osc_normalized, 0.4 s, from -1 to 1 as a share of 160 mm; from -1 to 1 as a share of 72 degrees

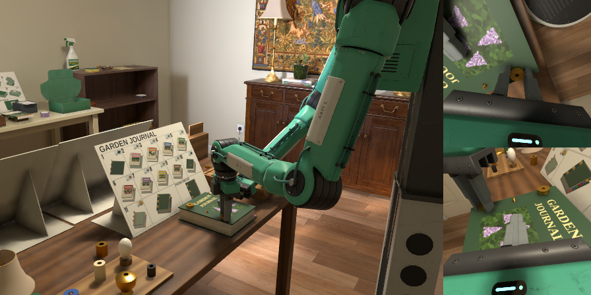R 456 -36 60, 39 87 -31, 91 -41 -1, 0. L 418 54 62, -1 -1 -100, -61 79 0, 24. Base. Camera 131 1123 612, 26 -92 -29, -96 -28 3

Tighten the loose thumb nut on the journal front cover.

[0.000, 0.002, 0.000, 0.000, 0.000, 0.000, 1.00, -0.001, -0.001, -0.001, -0.011, -0.006, -0.658, 0.71, 0.000, 0.000, 0.000]
